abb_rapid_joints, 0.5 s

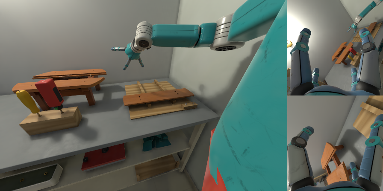R joints 34 66 -36 102 22 -59 -77, 597 -456 256, 81 -24 -54, -23 70 -67, 119, tips 0 -66 123, 95 0 109, 0 66 123, -96 0 109. L joints 38 55 21 94 -58 82 -119, 450 344 579, 34 -94 -7, -94 -34 5, 126, tips 0 73 123, 73 0 123, 0 -73 123, -73 0 123. Torso joints 550. Base. Head -49 31. Camera 134 -68 367, 56 -64 -52, -75 -66 0
T_ROB_R: MoveAbsJ [33.7,65.9,-36.4,101.9,21.7,-58.9,-76.8], vmax, fine, tool0;
T_ROB_R: g_MoveTo 118.7;
T_ROB_R: Set_thumb [0.0,-66.3,123.1];
T_ROB_R: Set_index [95.3,0.0,109.4];
T_ROB_R: Set_middle [0.0,65.7,123.2];
T_ROB_R: Set_ring [-96.2,0.0,108.5];
T_ROB_L: MoveAbsJ [37.9,55.0,21.5,94.5,-58.3,82.1,-119.3], vmax, fine, tool0;
T_ROB_L: g_MoveTo 126.1;
T_ROB_L: Set_thumb [0.0,72.7,123.1];
T_ROB_L: Set_index [72.8,0.0,123.1];
T_ROB_L: Set_middle [0.0,-72.8,123.1];
T_ROB_L: Set_ring [-72.8,0.0,123.1];
Set_torso [549.6];
Set_base [0.0,0.0,0.0];
Set_head [-48.7,31.5];

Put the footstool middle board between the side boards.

T_ROB_R: MoveAbsJ [33.9,65.8,-36.4,102.1,21.6,-59.3,-76.7], vmax, fine, tool0;
T_ROB_R: g_MoveTo 118.3;
T_ROB_R: Set_thumb [0.0,-66.2,123.1];
T_ROB_R: Set_index [98.1,0.0,106.5];
T_ROB_R: Set_middle [0.0,65.4,123.3];
T_ROB_R: Set_ring [-95.6,0.0,109.0];
T_ROB_L: MoveAbsJ [37.7,55.2,21.9,94.8,-58.1,82.2,-119.1], vmax, fine, tool0;
Set_base [-7.0,3.2,-5.4];
